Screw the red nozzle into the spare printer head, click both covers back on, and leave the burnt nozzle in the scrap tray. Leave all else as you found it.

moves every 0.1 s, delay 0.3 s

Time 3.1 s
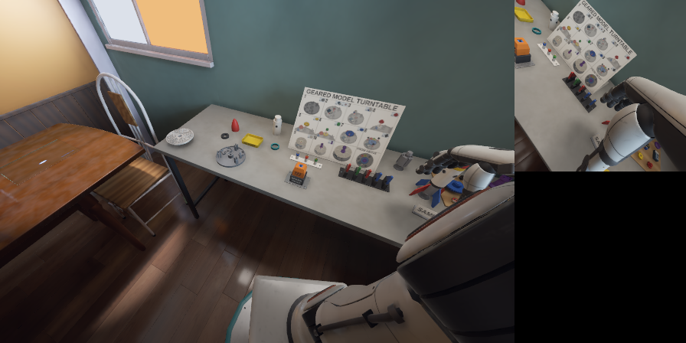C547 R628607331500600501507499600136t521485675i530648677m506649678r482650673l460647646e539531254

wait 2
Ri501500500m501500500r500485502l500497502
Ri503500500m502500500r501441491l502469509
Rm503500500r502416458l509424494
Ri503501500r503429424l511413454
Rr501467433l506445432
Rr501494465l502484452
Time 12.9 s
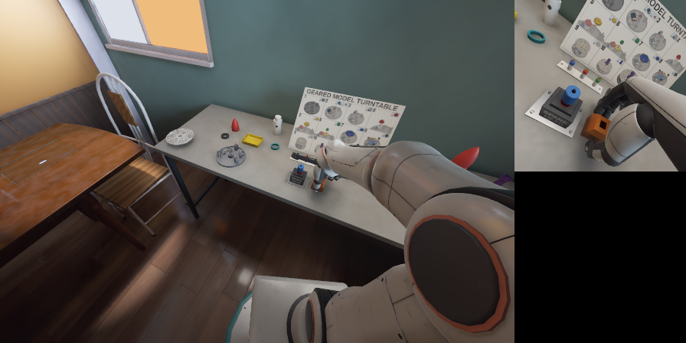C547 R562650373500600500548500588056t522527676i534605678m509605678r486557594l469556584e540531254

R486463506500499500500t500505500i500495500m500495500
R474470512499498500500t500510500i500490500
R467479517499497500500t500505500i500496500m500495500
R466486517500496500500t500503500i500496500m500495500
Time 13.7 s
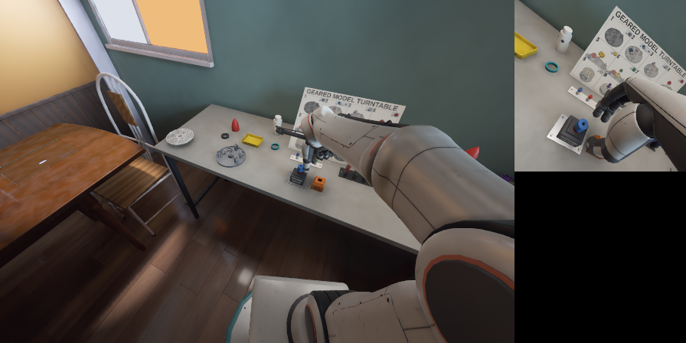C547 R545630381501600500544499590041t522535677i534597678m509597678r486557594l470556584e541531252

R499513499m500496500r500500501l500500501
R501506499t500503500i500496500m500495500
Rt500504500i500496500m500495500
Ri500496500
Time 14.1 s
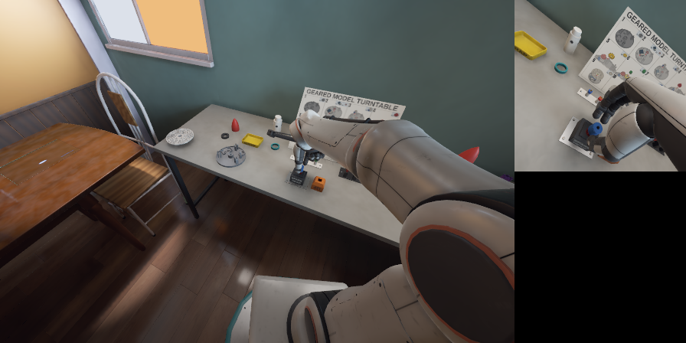C547 R542636383500600500543500590032t522539676i534593678m509592678r486557594l470556585e540531256

Rt500503500i500496500m500495500
Rt500503500i500496500m500495500r500500499
Rt500504500i500496500m500495500
Ri500495500m500500499
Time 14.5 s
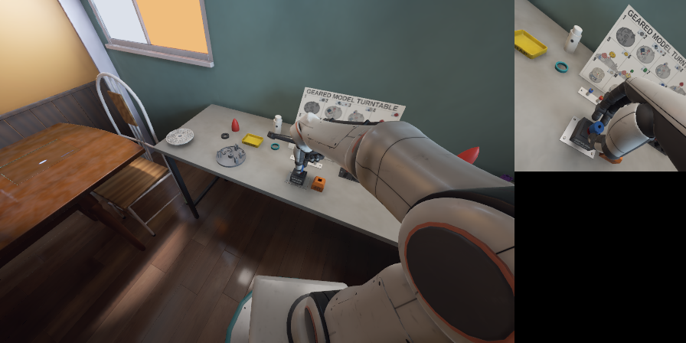C547 R542637383500600500543500590024t522543676i534588678m509587678r486557594l469555585e540531256

Rt499499500i500495500m500501499
Ri500495500
Rt500510497i499496498m499493498r500500498l501500498
R500497499t501515496i498494497m499491497r500500496l501501496
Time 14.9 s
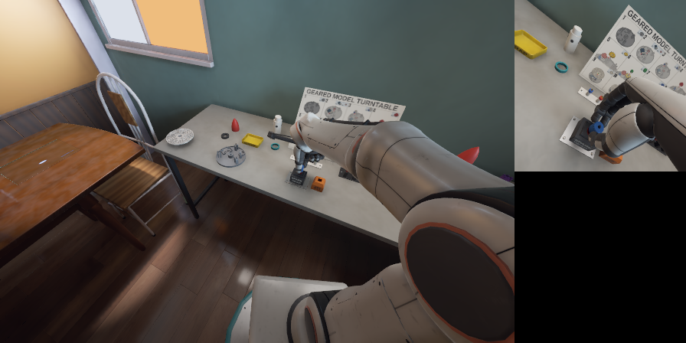C547 R542637383500600500543500590019t522545677i534584678m509587678r486557594l469556585e540531256

R500492499t502518495i498493497m499490497r500500496
R500485499t502519495i498491497m500490496r500500496l501501496
R500477500t502521494i498489496m500488495r500500496l501501496
R492474504t501523492i498487495m500486493r500500496
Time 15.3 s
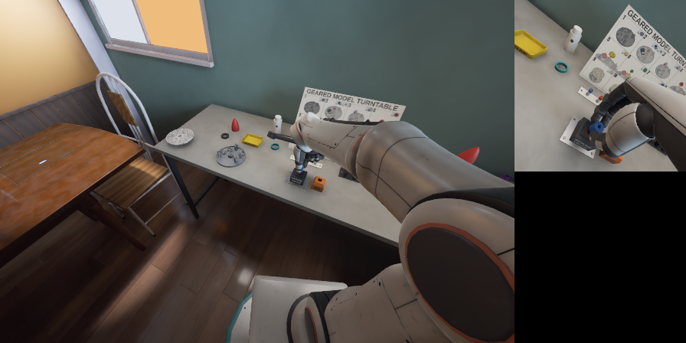C547 R542636383500600500543500590016t522547676i534583678m508585678r486557590l470556582e540531256

R478483510t501516494i499492497m499489495r500501496l500501497
R465493517t501513495i499492498m500494498r500501496l500501497
R459503521t499488505i501506503m501506505r500500508l500498507
R473506513t499492505i501502503m501503505
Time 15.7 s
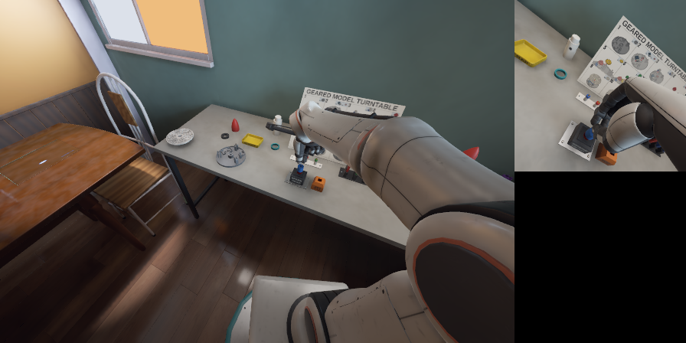C547 R539628384500600501543499590000t523562672i533576675m509574673r486557586l470557578e540531254

R490504504t499494504i501500502m500501504
Rt499502501i500496500m500496500
R502499499t500504499m500498499
Rt501513496i498493498m499494497r499500498l500500498
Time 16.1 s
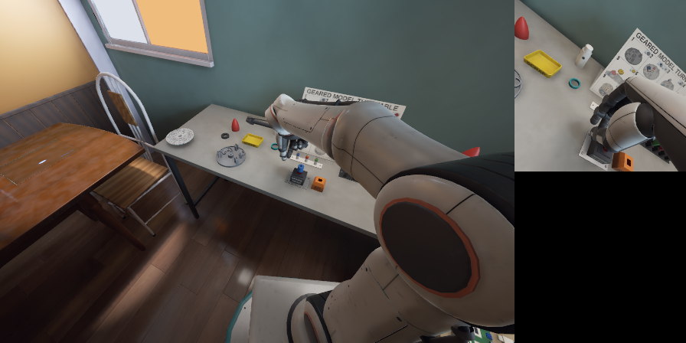C547 R526629391501600500543500590002t522554677i534578679m509577678r486557593l470555584e538532263

Rt502521492i497490496m499490495r499500497l501500497
R504499497t502513495i499495498m499495497r500500497
R509499495t501496499i501509500m500508500r500500501l501500500
R512499493t500480502i500512500m500517501r500500503l500500502
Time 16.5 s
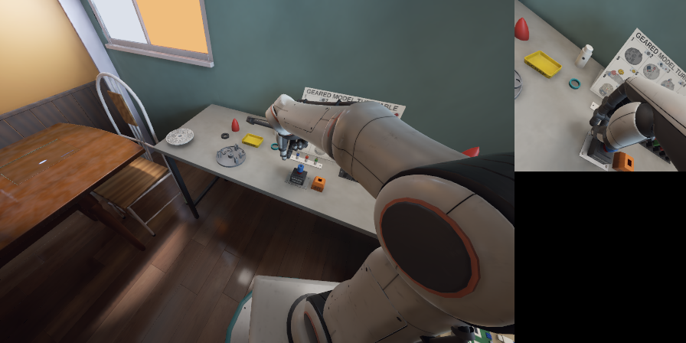C547 R526628391500600500543500590000t522560675i533574678m509573677r486557592l470556583e538532263

R513499493t500476502i502519501m501518501
R513498493t499481502i500515501m501515501l500500502
R513498493
R512498493
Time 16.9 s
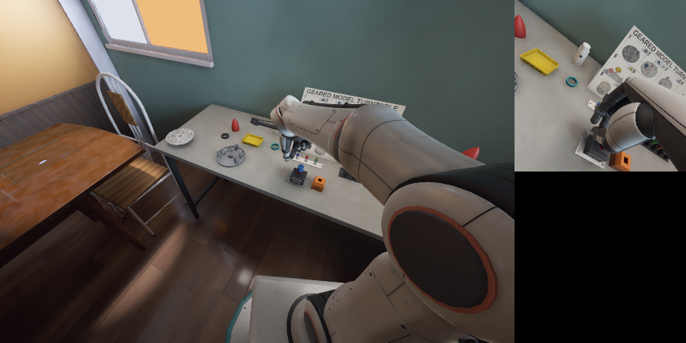C547 R530628388500600500543500590020t522546676i533586678m509587677r486557593l470555584e539532260

R513498494
R513499494
R512499493
R513500493
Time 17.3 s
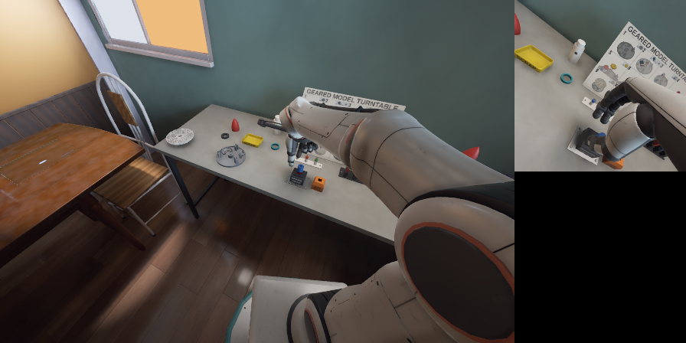C547 R536628386500600500543500590036t521537677i533595678m509595678r486557594l470555585e540531256

R513502494
R510509495
R505516497t500502500i500498500m500499500
R502518499t500506500i500494500m500495500
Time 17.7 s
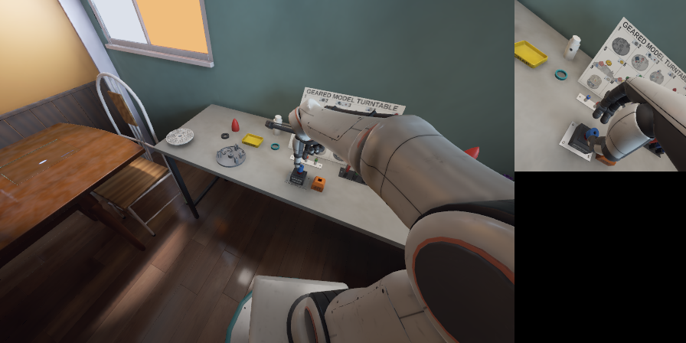C547 R540628384500600500543500590036t521537677i533595678m509595678r486557594l470555585e540531254

R501517499t500506500
R500512499t500505500i500494500m500495500
Rt500505500i500494500m500495500
Rt500504500i500494500m500495500
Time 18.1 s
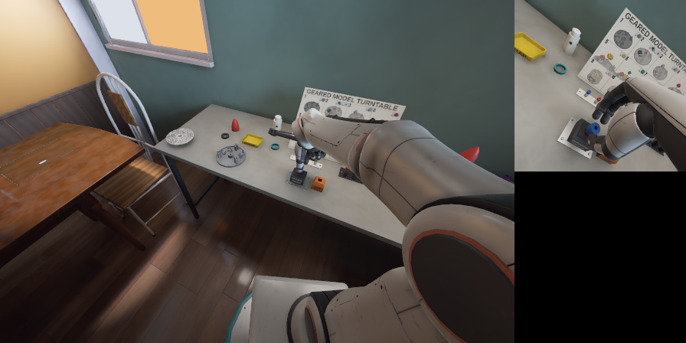C547 R543636383500600500543500590027t521542677i533590678m509591678r486557594l470555585e540531256

Rt500501500i500494500m500495500
Rt500499499i500499499m500495500
Rm500499500
Rt501515496i499492497m499496497r500500499l500500499
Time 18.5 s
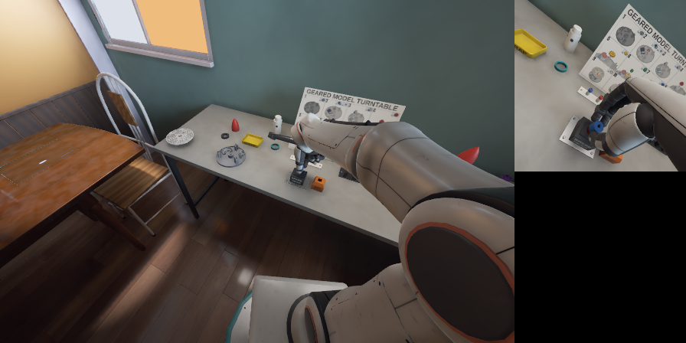C547 R542637383500600500543500590019t521545677i534585679m509586678r486557594l470555585e540531256

Rt503530491i497484495m499488494r500500496l501500496
Rt503530490i497484495l501501496
Rt503531489i497483494m499487494r500500496l501501496
Rt504532489i497482494m499486494r500500496l501501496
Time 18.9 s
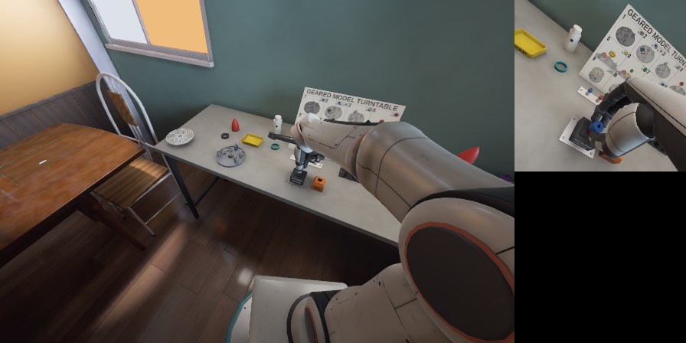C547 R542637383500600500543500590015t521547676i534584678m509584677r486557592l470555583e540531256

Rt504532488r500500496
Rm499487494r500501496l501501497
R501499500r500501496l500501497
R501497500
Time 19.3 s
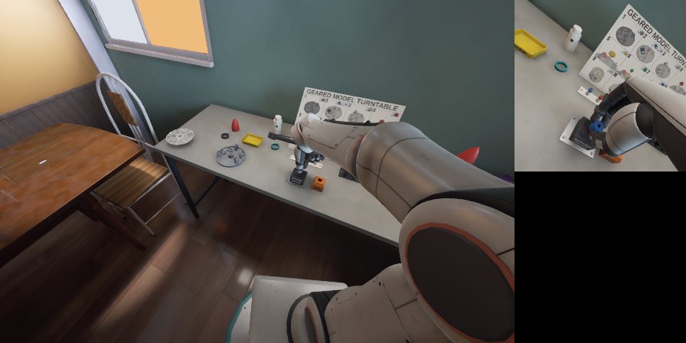C547 R542637383500600500543500590014t521548676i535583678m509583677r486557587l470557578e540531256

R501495500t504535486i496481492m500486493r500501496l500501497
R501494500t505539483i495478491m500484492l500501497
R501492500t505544481i494476490m499482491r499502498
R501490500t506544480r499502498l500501499
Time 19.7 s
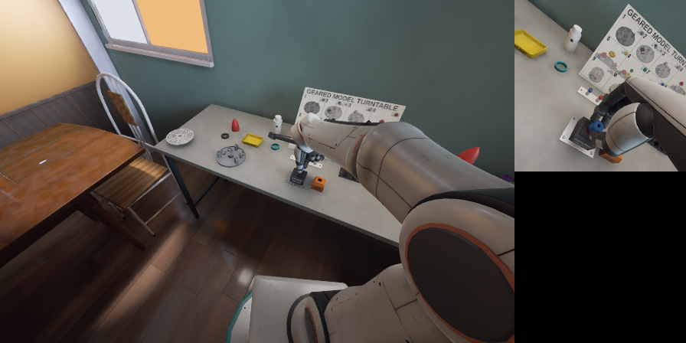C547 R542637383500600500543500590014t521548676i535583678m508583677r486558583l470558575e540531256

R501492499
R501497499i496475489r500502499
R501497499
R501497499
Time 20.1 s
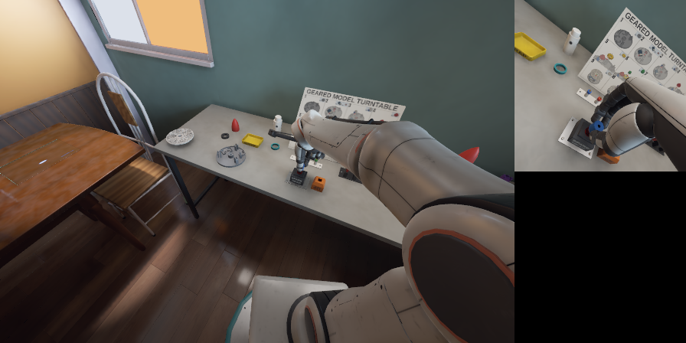C547 R542634383500600500543500590013t521548676i533584678m507582677r486560580l469559572e540531255

hold
R501499500
hold
hold
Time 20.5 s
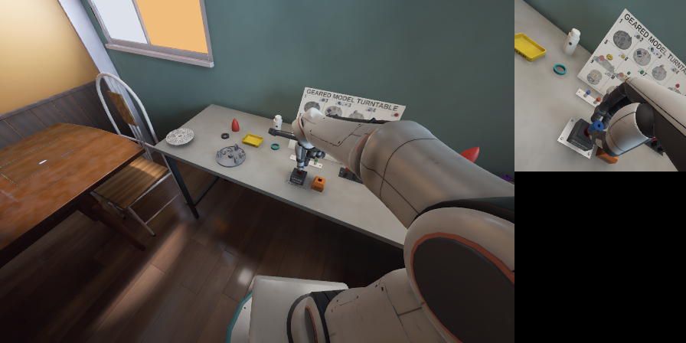C547 R542633383500600500543500590013t521549676i534584678m507582677r486561580l469559572e540531254

R499488500t504541482i496476490m500484492
R494479503t504536485i496478491m500486494
R479483510t503533487i496479492m501488494
R465495517t504527490i495482493m501490496r499501499
R458506521t504529489i495481492m500489495
R460515520t504528490i495482493
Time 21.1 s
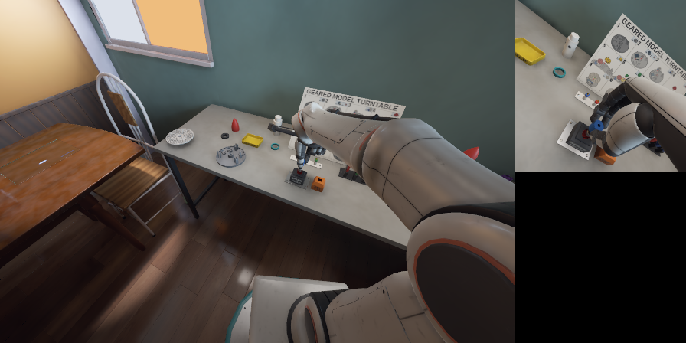C547 R541628383500600501543500590012t520549676i535583678m507582677r486561580l469559572e540531253

R470527514t504527490m500489495
R484535507
R494540502t505526491m500490496
R499540500
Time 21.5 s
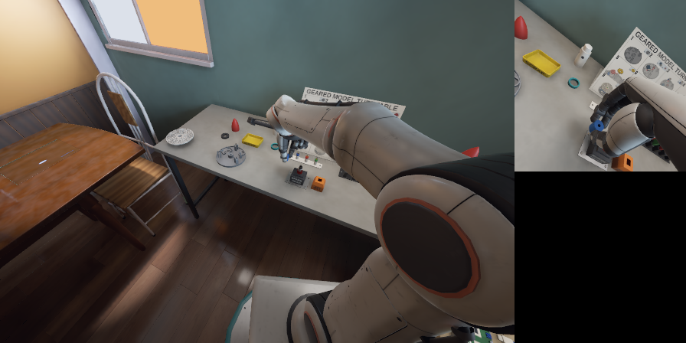C547 R523631392501600500543500590013t520549676i534583678m508583677r485561579l469560572e537532268

R501532498
R501522498t503520494i497487495m500493497
R501511499t501507498i499495498m500498499
R501504499t500499500i500501500m500501500
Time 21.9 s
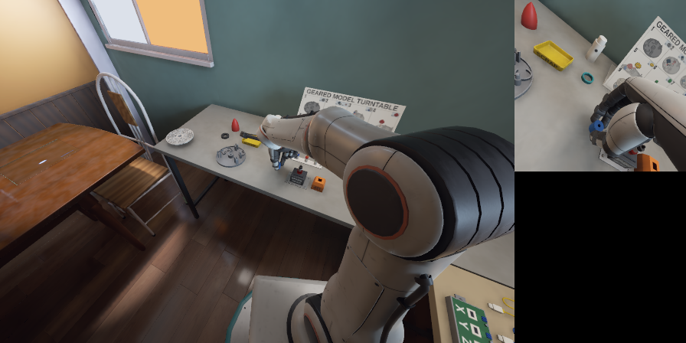C547 R520647394501600499543500590013t520548676i534583678m508583677r485561579l469560572e535534274

Ri500502500m500502500
Rt500499500i500502500m500502500
Rt500498500i500502500m500503500
R501500499t500495500i499507500m500506501r500499502l500499502
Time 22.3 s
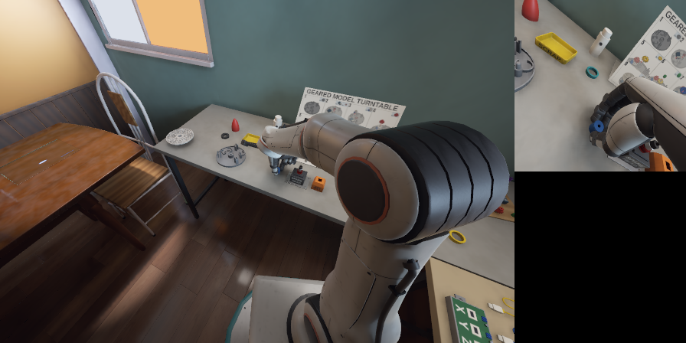C547 R520653394500600500543500590016t520547676i534584678m508584677r485561579l469560572e534534277

Rt501490500i499511500m501511501r500500505l500500504
Rt501493500i499508499m501508500r500499506l500498505
Ri500503500r501495507l501497508
Rt501500500r500497508
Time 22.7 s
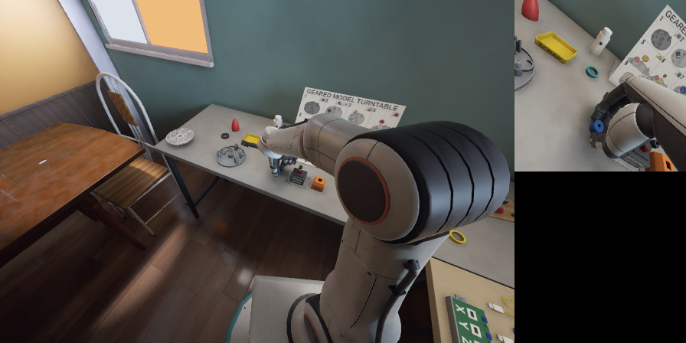C547 R520653393500600500543500590025t520543676i534590678m508589678r485561581l468559573e534534277

Rl501500504
Rr500501504l501500502
Rr500500503l501500502
hold
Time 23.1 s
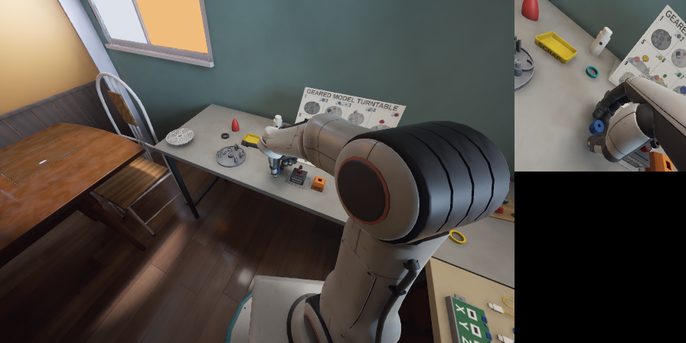C547 R520653393500600500543500590037t521538676i534595678m509595677r486557591l469556582e534534277

R501497499l501499501
R501488499
R501476499
R506464497
R511460494500501500500t500502500i500496499m500498500
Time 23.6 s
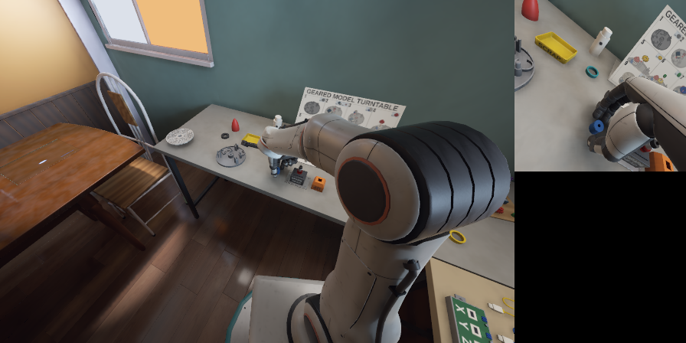C547 R520653393500600500543500590036t521538676i534595678m509595677r486557594l470556584e534534277

R512471493500507500500t500504500i500495499m500496500
R510484494499514500500i500495500
R508493495499517500500t500499500i500501500m500501500
R508495496500517500500t501506499i499498500m500498500r500500499l500500499
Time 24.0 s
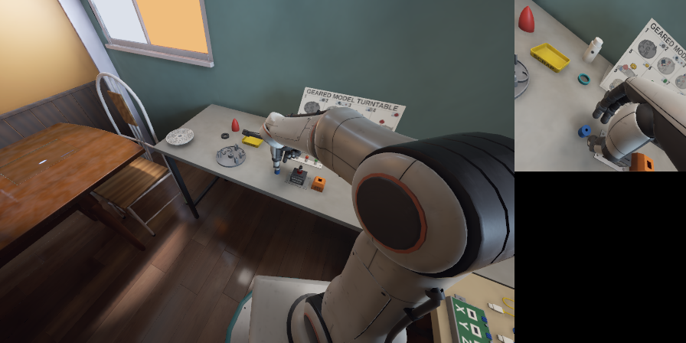C547 R523638392500600501545499589034t521539676i534593678m509594677r486557594l470555584e537532268

R509495495500518500500t500501500i500499500r500499500l500500501
R510495495499518500500t501505499i500497499m500498499r500500499l500501500
R511495494499517499500t501513496i499493498m500493497r500501496l501501497
R513495493500517499500t500501500i500499500m500499500r500501500l501500500
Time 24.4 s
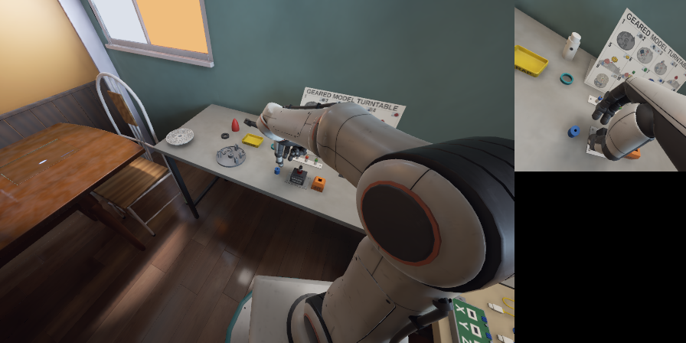C547 R526634390499600501563500577030t521541676i534591678m509593678r486557594l470555584e537533268

R513495492500517500500t500506499i500497500m500497500r500500498l501500498
R514495493499517500500t501509498i499495499m500495499r500500496l500500497
R514495493499518499500t499494502i500503501m500502501r500500502l500500502
R513495493499518499500r500500503l500500503
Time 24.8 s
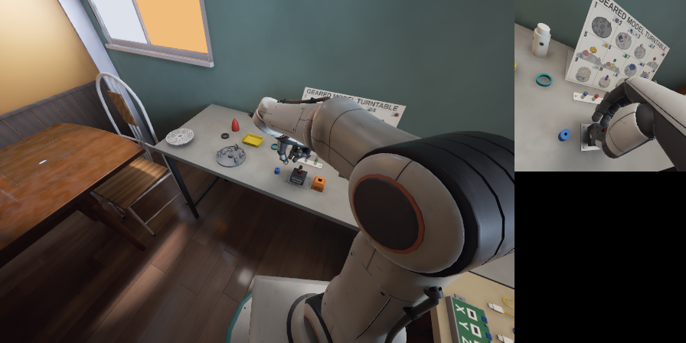C547 R531632388500600501582500558014t522551674i533586676m509587676r486557591l470556582e536533271

R511496494499518500500r500500503l500500503
R508497496500517500500m500502501r500500501l500500501
R506499497500515499500
R506501497499514499500
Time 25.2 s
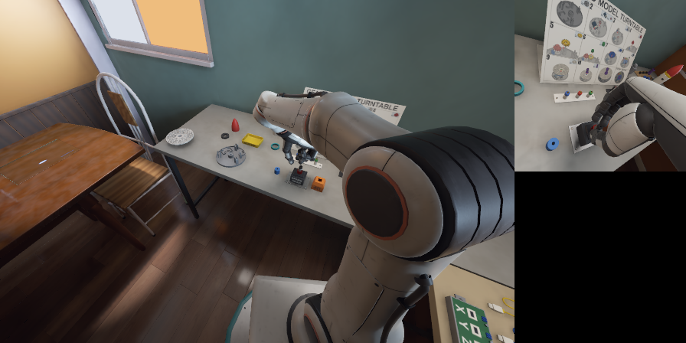C547 R537629384499600500595501531023t521545676i533589678m509589677r486557593l470556584e535534275

R509506495499509500500
R511511493t500504500i500497500m500497500
R509515494500501500500t500506500i500495500m500495500
R504516498t500506500m500495500
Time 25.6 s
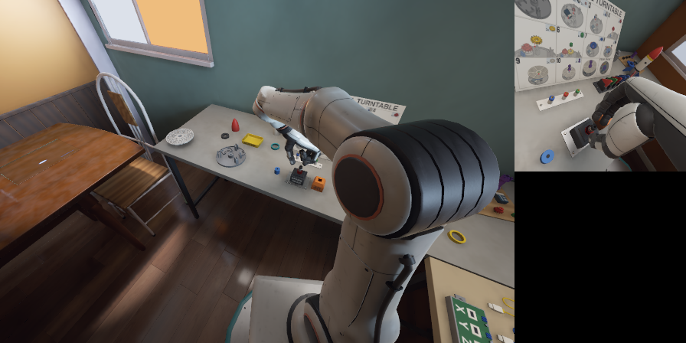C547 R540629383500600500600500509026t521543677i533589678m509590678r486557594l469556585e534535279

R501511499t500505500i500495500m500495500
Rt500505500i500495500m500495500
Rt500505500i500495500m500495500
Rt500500499m500495500
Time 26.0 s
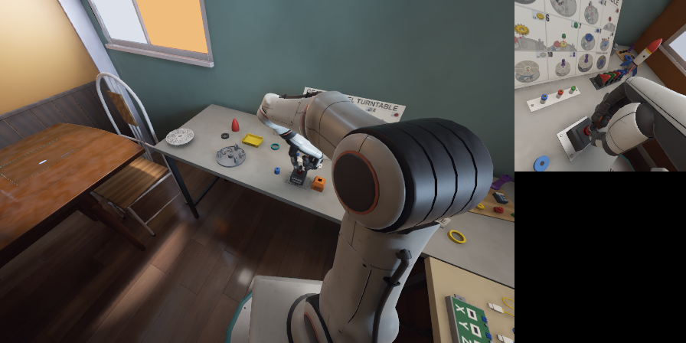C547 R542636382500600500600500507015t521549677i533585678m509585678r486557594l469556585e534535280

Ri500500499m500495500
Rt500500499m500494499
Rt501505499i500496499m500498499
Rt502515496i499491498m499495497r500500497l501500497
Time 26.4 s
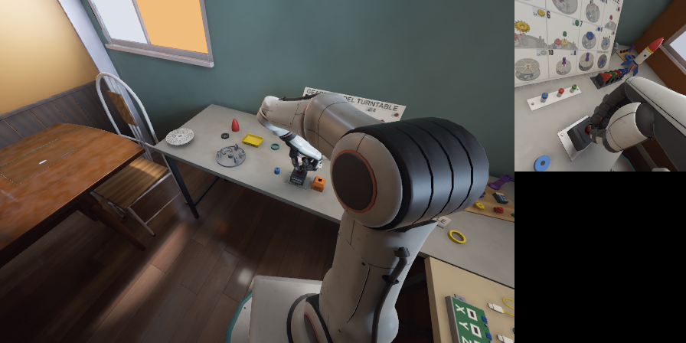C547 R542636381500600500600500507009t521551677i534582679m509580678r486557594l469556585e534535280

Rt503523492i498486496m499493495r500500496l501501496
Rt502516495i498490497m500496498r500500496
Rt502511497i498492497m500501500r500500496l501501496
Rt502513496i497490497m500501501r500500496
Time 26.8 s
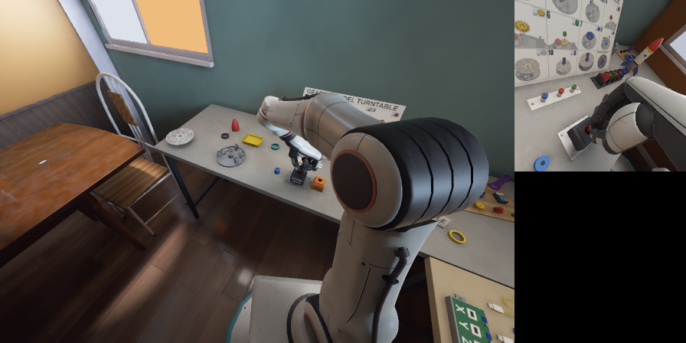C547 R542636381500600500600500507003t521552676i534581678m508573676r486557592l470556583e534535280

Rt502512496m500501500r500500496l501501497
Rt502510497i498492497m500501500r500501496l500501497
R501499499500498500500r500501496l500501497
R501499499500489500500m500501501r499501496l500501497
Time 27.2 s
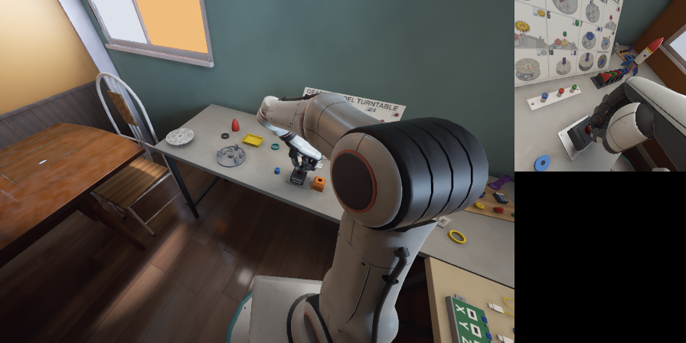C547 R542636381500600500600500507002t521553676i534581678m508572675r486557587l470557579e534535280

R502499500500480500500r499501497l500501497
R502499499500475500500t502513496i498490497m500499500r499501497l500501497
R502499499500475500500t502516495i498489497m500497499r500502498
R502499499501475500500t502519494i498488496m500496498
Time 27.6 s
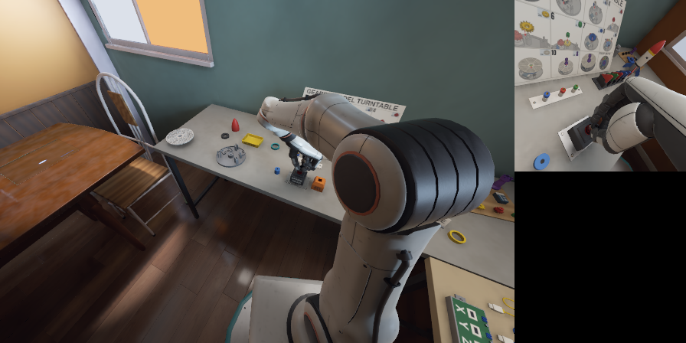C547 R542636381500600500598500519003t521553676i534581678m508573675r486558582l470558575e535534276

R502499499501475500500t501521492i498487495m500496498r500502499
R503499499501475501500t501524491i497485494m500496498r499502499
R503499500500475501500t501525491
R504499500500475500500t501524491i496485494
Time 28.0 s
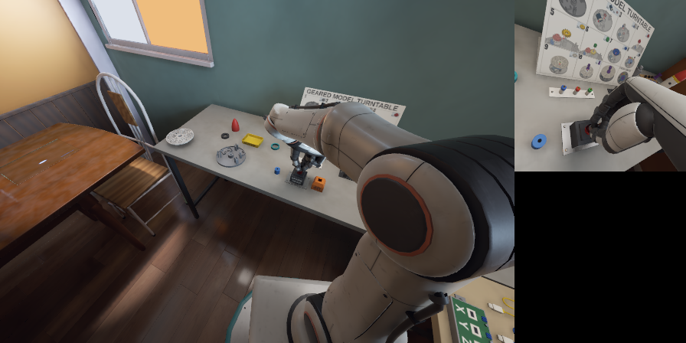C547 R543636382500600499587500550001t522553676i534581679m508570674r486559580l469559572e538532268

R503499500501475500500m500499500
R503500500501475501500
R503500500501477501500
R503499500501486500500
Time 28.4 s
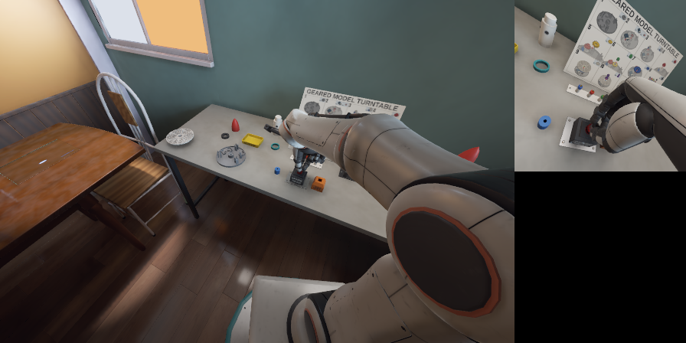C547 R543636382500600499562501579000t523554676i534580678m508568673r485561579l469559572e540531259

hold
hold
hold
hold
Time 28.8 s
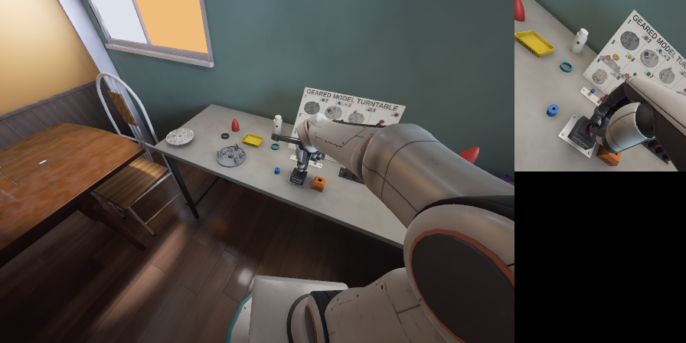C547 R543636382500600500534500594000t522554676i534581678m508568674r485561579l469559572e540531254

R501500500500500500500
hold
hold
hold
R501500500t500523491i497484494m500500499
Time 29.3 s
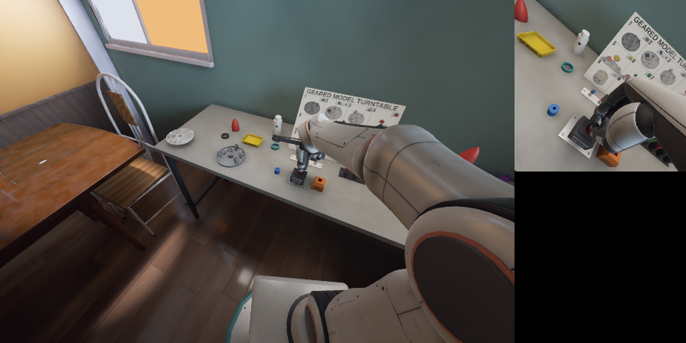C547 R543636382500600500533500594000t522554676i534581678m508568674r485561579l469559572e540531254

hold
hold
R501499500
hold
R502499500500498500500t502511496i498492497m500499500r501500500l499500500
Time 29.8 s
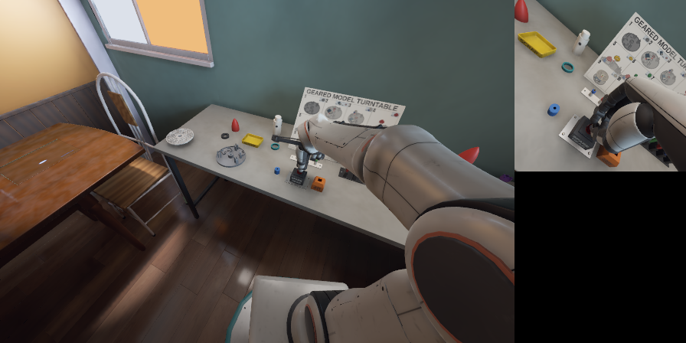C547 R543636382500600500533500594000t520555675i534580678m509569673r485561579l469559572e540531254

R504499501500495500500t500499500i500499500m500501500
R504499501499492500500t500499500i500501500
R503499501499491500500t499499500i500502500m500503500
R506500501500493501500t499499499i499502499m500503500r499500500l501500500
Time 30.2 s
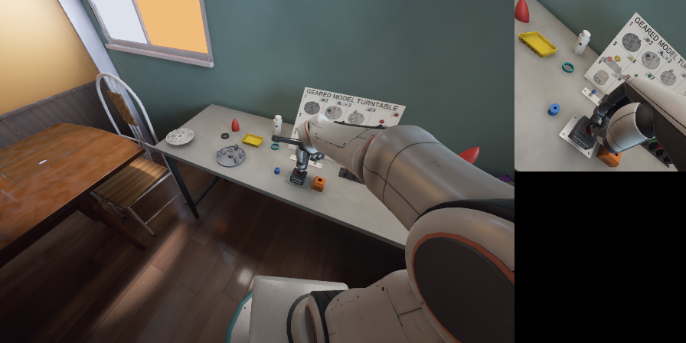C547 R543636382500600500532500595000t520555675i535580678m508569673r486561579l469559572e540531254

R510500500t499499499i499502499m500503500
R510500494t501494500i499506499m500511502r499500504l501500503
R506500485t501494501i499505500m501512503r500498505l501497507
R500499486m500511503r500497510l501498505
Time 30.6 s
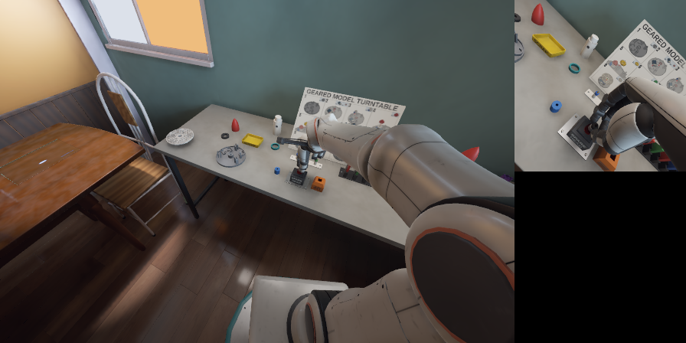C547 R544636383500600500521500598004t520552676i535583678m508571673r486561579l468559572e540531254

R494499496t501499501m500506503l501498507
R489500501i499494499r500500505l500500504
R485501500i500492499m500502501r500500503l501500502
R484500499i500491498r500500503l501500502
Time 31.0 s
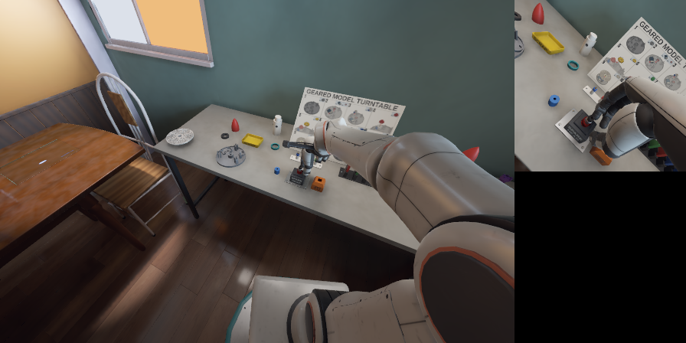C547 R546636379500600501520500598021t520546676i534593679m509584676r486558587l469557578e540531250

R486500502i499489498
R486500504i498491498r500499502l500500502
R484500501l500499502
R492501506i500502500m501493498
